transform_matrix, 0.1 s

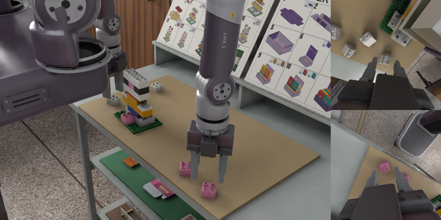R 290 -307 66, -1 1 -100, -64 77 1, 48. L 351 191 57, 0 0 -100, -97 -26 0, 48. Base. Camera -222 -811 639, 53 68 -50, 79 -62 -1
right matrix: -0.766 -0.643 -0.008 0.290 -0.643 0.766 0.012 -0.307 -0.001 0.015 -1.000 0.066; gripper: 0.048
left matrix: 0.261 -0.965 0.001 0.351 -0.965 -0.261 0.000 0.191 0.000 -0.001 -1.000 0.057; gripper: 0.048
base: 0.000 0.000 0.000

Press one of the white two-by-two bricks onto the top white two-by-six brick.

right matrix: -0.768 -0.640 0.001 0.291 -0.640 0.768 -0.001 -0.312 0.000 -0.001 -1.000 0.057
left matrix: 0.261 -0.965 0.000 0.351 -0.965 -0.261 -0.001 0.191 0.001 0.000 -1.000 0.057
